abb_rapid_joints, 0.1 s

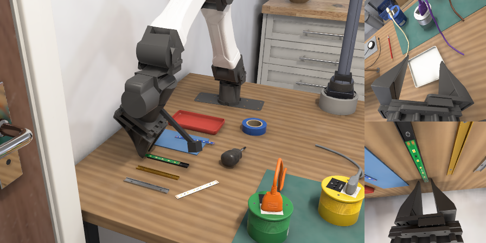R joints -10 27 96 59 120 86, 416 -409 795, -10 -49 -87, 99 -10 -6, 26. L joints -27 -56 156 38 65 115, 296 299 905, 73 -10 -67, -53 -70 -48, 75. Camera 1135 -68 1282, -84 -29 -46, -33 94 0
T_ROB_R: MoveAbsJ [-9.7,27.1,95.7,58.6,119.9,85.5], vmax, fine, tool0;
T_ROB_R: g_MoveTo 25.9;
T_ROB_L: MoveAbsJ [-27.2,-55.6,156.0,37.6,64.7,114.7], vmax, fine, tool0;
T_ROB_L: g_MoveTo 75.0;

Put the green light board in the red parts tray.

T_ROB_R: MoveAbsJ [-9.8,27.1,95.7,58.1,119.9,85.6], vmax, fine, tool0;
T_ROB_R: g_MoveTo 10.3;
